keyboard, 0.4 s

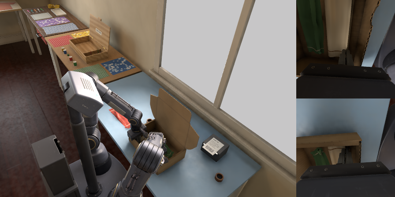R 83 1043 705, 8 99 6, -81 10 -58, 2. L -25 1043 858, 8 99 6, -81 10 -58, 2. Base. Camera 1070, 2 63 78, 100 -3 0

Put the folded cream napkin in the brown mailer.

R> f1 z12 L> z12
